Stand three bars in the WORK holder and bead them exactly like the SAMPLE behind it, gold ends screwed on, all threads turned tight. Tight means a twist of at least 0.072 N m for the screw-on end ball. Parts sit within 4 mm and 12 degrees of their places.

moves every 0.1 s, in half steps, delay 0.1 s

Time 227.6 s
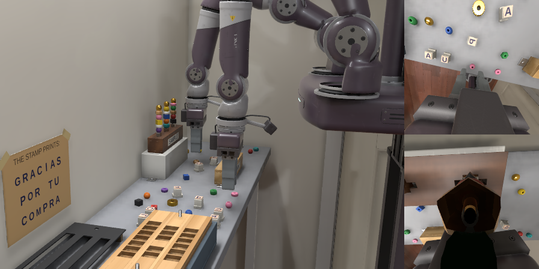C514 R499601594500600500512500599027e523479592 L520599507500600500519500598027e528473505

L504498499
hold
hold
L502508500
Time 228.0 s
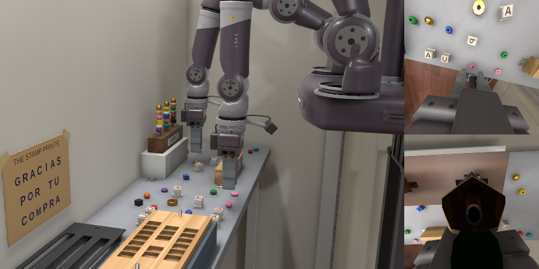C514 R499601594500600500512500599027e523479591 L520599507500600500519500598027e529473505

Re500500500 L504522501e477520508
L504536501e466534513
L502544502e467544511
L502540502
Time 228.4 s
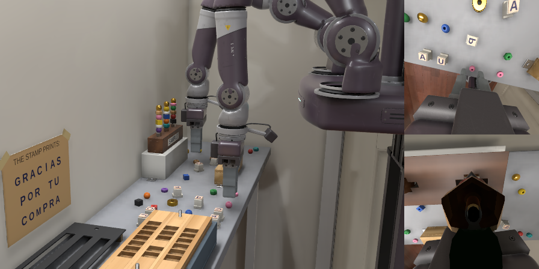C514 R499601594500600500512500599027e523479591 L520605507501600500519500598027e524477506

L502528500
L502516500
L502508500
L502504500
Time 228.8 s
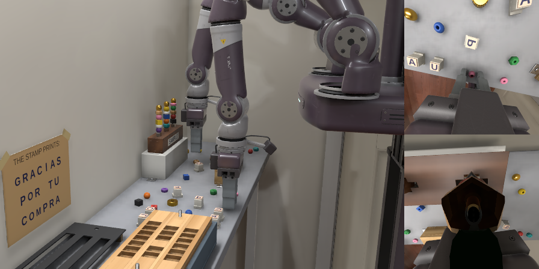C514 R499601594500600500512500599027e523479591 L520611507500600500519500598027e521484507

hold
hold
L500498500500500500483
hold
